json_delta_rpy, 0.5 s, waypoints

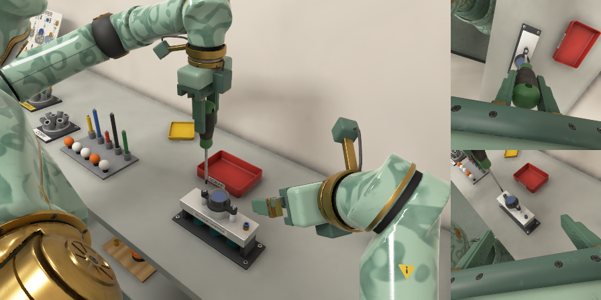R 418 -259 271, 29 69 -66, 92 -39 0, 110. L 428 -27 297, 1 0 -100, 95 30 1, 32. Base. Camera 80 -455 614, 57 60 -57, 75 -66 5

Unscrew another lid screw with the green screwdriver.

{"right": {"position": {"x": 0.0, "y": -0.2, "z": -0.3}}, "left": {"position": {"x": 0.4, "y": 4.0, "z": -5.1}, "rotation": {"roll": 0.4, "pitch": 0.6, "yaw": -50.6}, "grip": 0.00}, "base": {"forward": 0.1, "left": -0.2, "turn_left": 0.0}}
